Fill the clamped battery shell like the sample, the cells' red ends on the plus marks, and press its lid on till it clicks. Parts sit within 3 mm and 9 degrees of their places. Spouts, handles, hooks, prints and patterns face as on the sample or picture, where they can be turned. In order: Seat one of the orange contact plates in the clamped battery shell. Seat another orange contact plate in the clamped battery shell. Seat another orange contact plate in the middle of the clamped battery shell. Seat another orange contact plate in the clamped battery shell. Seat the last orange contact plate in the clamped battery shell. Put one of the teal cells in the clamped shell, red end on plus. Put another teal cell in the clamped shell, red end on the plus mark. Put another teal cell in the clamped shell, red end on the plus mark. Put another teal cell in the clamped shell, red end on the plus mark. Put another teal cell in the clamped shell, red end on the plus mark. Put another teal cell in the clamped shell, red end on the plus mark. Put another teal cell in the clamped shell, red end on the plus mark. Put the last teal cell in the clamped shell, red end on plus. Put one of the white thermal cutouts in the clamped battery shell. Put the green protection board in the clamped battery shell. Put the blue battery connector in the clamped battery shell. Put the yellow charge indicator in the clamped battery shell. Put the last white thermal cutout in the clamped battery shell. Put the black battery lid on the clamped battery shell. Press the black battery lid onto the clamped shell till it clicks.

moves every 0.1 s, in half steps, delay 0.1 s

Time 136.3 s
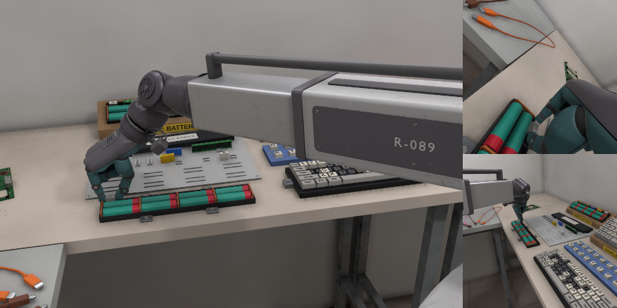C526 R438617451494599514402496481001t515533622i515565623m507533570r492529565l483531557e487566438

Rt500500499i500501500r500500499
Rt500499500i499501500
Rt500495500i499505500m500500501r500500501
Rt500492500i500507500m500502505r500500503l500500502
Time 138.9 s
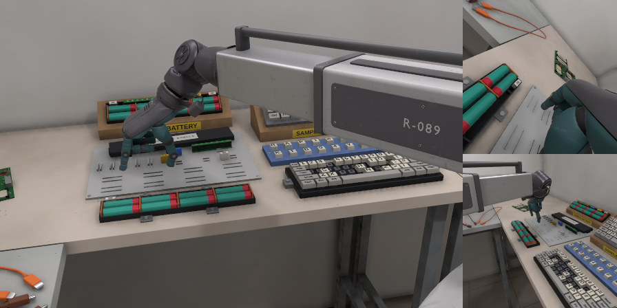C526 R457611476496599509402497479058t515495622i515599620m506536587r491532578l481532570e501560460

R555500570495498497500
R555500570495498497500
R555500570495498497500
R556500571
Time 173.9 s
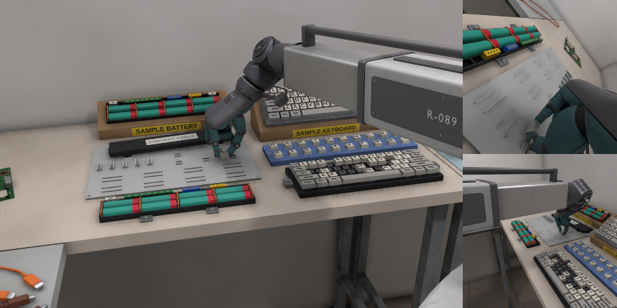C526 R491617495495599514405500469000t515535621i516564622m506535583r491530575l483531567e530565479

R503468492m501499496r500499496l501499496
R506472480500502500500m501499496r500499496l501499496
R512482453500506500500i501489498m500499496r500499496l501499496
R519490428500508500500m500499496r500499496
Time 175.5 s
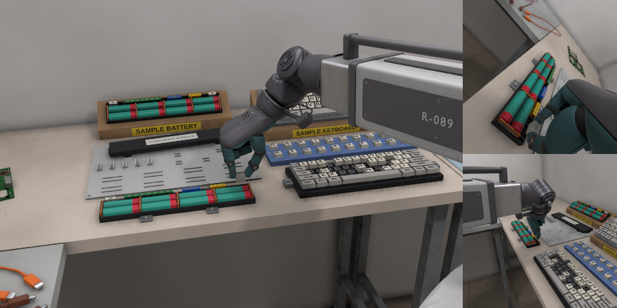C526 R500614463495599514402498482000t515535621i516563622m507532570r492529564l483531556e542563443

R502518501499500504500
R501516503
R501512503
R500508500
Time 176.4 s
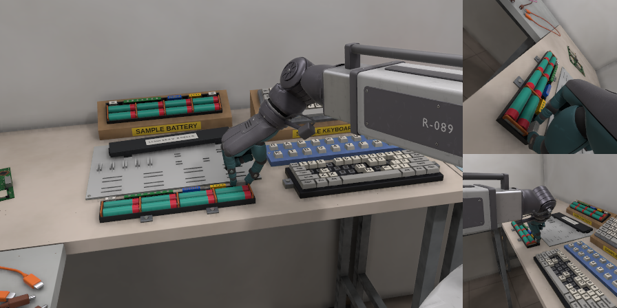C526 R500617463493599514402496482000t515535621i516563622m507532570r492529564l483531556e542566443

Rt500499500r499500500l499500500
Rr500500499l499500500
Rt500498500i500499500r500500499l500500501
Rt500497500i499500500l501500500
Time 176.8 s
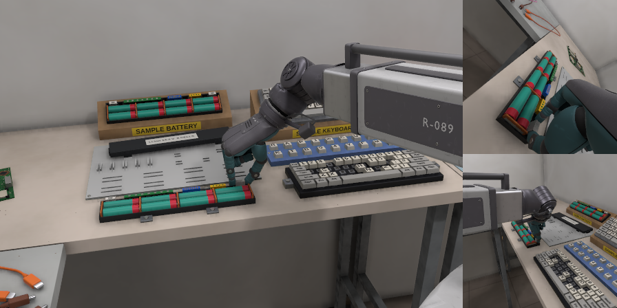C526 R500617463493599514402496482000t515535621i515566623m507532570r492529565l482531556e542566443

Rt499492500i499504500m500500501r500500501l501500501
Rt499488501i499506500m500500503r500501505l500499505
Rt500488501i500504500m500502510r500501506l500500510
Rt500495501i500501500m500501507l500500507
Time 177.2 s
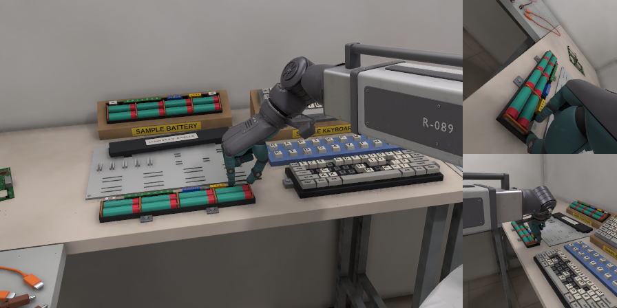C526 R500617463494599514402496482010t515526621i515570623m507532572r492529568l483530559e542566443

R500500500t501500500m499503511r499500505
Rt500502500r499500505l500502507
Rm499502507
R503500502r500501503
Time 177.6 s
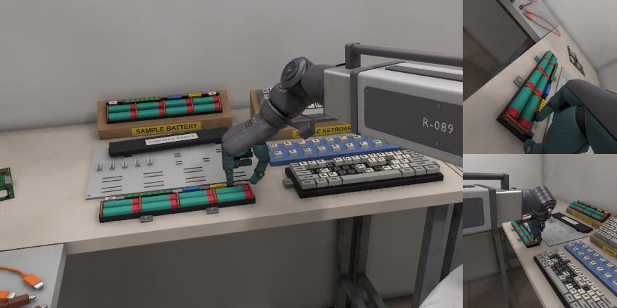C526 R500617463493599514402496482013t515524622i515570623m506535584r491530576l482531568e542566443

Rm500501502r500501501
R503500502r500501501l500501502
Rm500501501
hold
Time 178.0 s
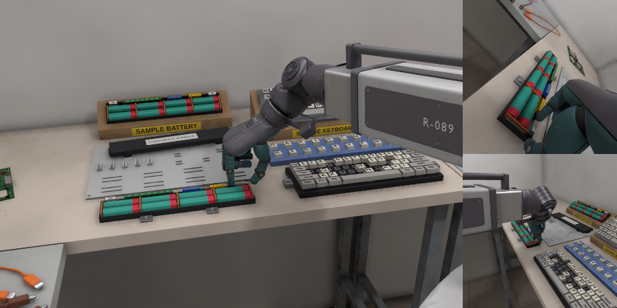C526 R501617463493599514402496482014t515525622i515570623m506536587r491531579l482532570e543566443

hold
R502500501
hold
R503496502
R503490502
R502482501
R501476503
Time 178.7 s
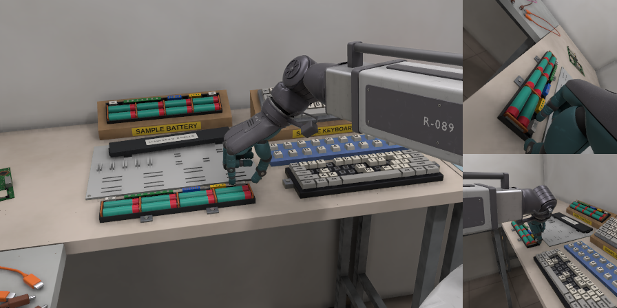C526 R501615463493599514402496482014t515525622i515570623m506536587r491531579l482532570e543564443

R501474503
R499478502
R500488500
hold
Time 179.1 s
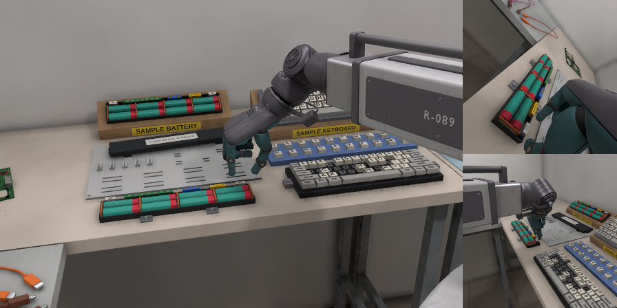C526 R501611463494599514402496482014t515525622i515570623m506536587r491531579l482532570e543561443

R501500503
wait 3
Rt500499500i500502500m500500501
Rt500492502i501510500m500505507r500501505l500500502
Rt500480502i500522498m498523527r498508522l499504513
Rt500472501i503528497m497552535r496536541l494524531
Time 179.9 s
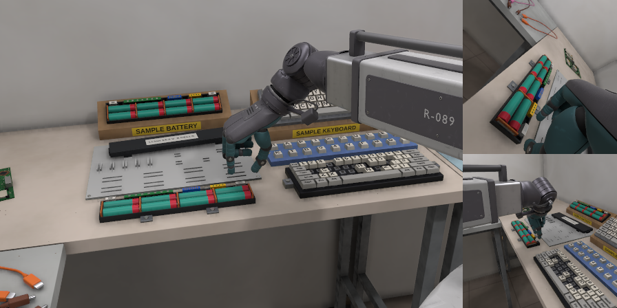C526 R501611463493599514402496482022t515521623i515576623m506539591r491532581l482532571e543561443

Rt500473499i505524496m498559527r496564536l489551531
Rt500483498i506514497m500546510r498564518l490562515
Rm501524500l495546499
Rr500517497l500520495
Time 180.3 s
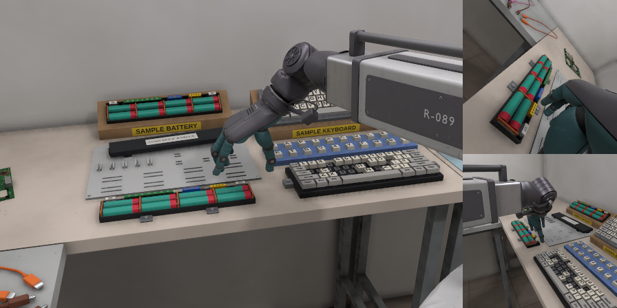C526 R501611463493599514402496482093t515492623i521603619m504599624r487595622l471587604e543561443

Rr500506498l501507497
R499500504500502500500t500503500i500497501m500495500r500498499l501499501
R496498507500504500500t500506500i500494502m500491500r500493500l500496502
R487496516498512499500t500510500i500491503m500489500r500490500l500497501
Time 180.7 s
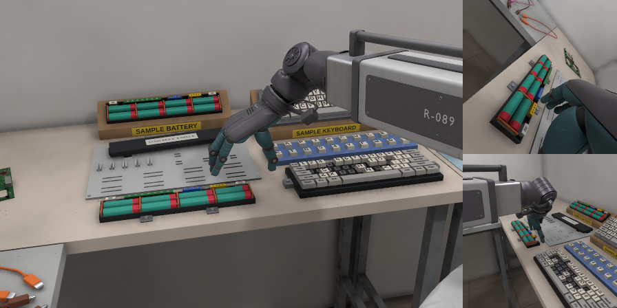C526 R501611464494599514401496484092t515493622i521601620m504600623r487601619l472597601e543561443

R477498531498524499500t500506500i500495501m500495500r500495500l500497502
R462500549496536499500t500504500i500496501m500497500r500496500
R450500565496550499500t500501500i500499500l501500500
R439500577496560499500t500505500i500497500m500498500l500499501
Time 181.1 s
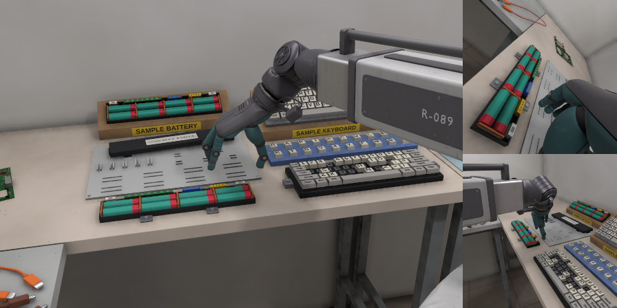C526 R495611471497599512400497504080t515500622i521595622m504594623r487595619l472594602e535560447

R436500582496564499500t500501500i499500500m500499500
R434500586494566501500i500498501
R434500586494566501500t500500499
R434500586496566502500i500499500
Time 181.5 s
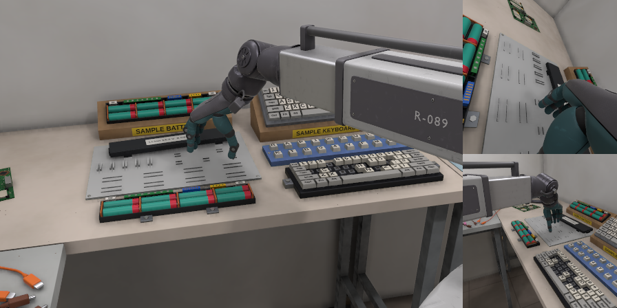C526 R481611488503600507413499549077t515501622i521593622m504593623r487594620l472593603e518560455

R434500586495566504500t500501500
R436500585497566505500
R439504582498564503500
R445506572498556503500
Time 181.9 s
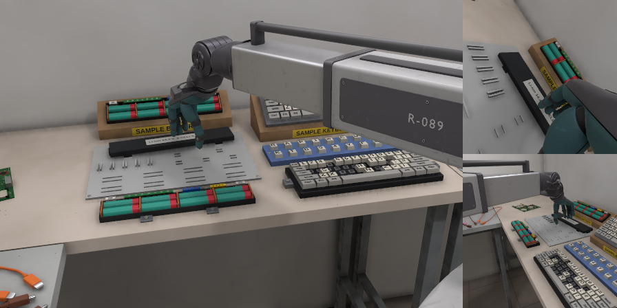C526 R465611507502600501451501587076t515502622i521593622m504593623r487594620l472593603e497560466

R458508556499544504500
R473508540501530503500
R486508522502516501500
R494504508500506500500
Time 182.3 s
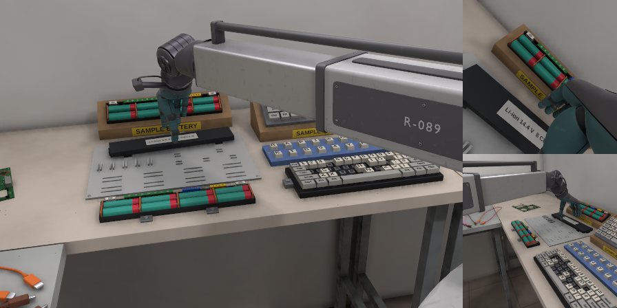C526 R459612516501600499472501596076t515502622i521593622m504593623r487594620l472593603e486562472

R499502502500502500500
hold
R502500501
hold
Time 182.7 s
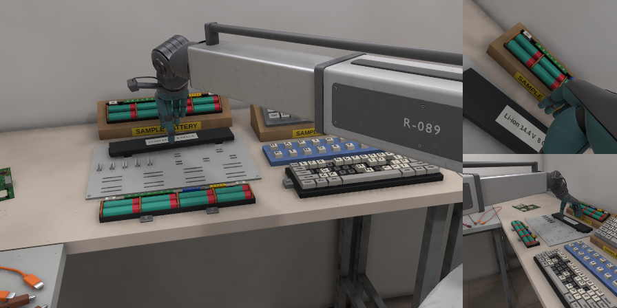C526 R458613516501600499474501596076t515502622i521593622m504593623r487594620l472593603e486562472

R502504501
R502510501
R502516501
R502522501
R502520501
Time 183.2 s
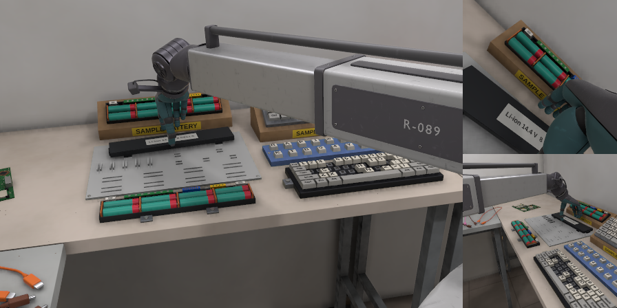C526 R458616516501600499474501596076t515502622i521593622m504593623r487594620l472593603e486565473

R502514501
R502508501
hold
hold
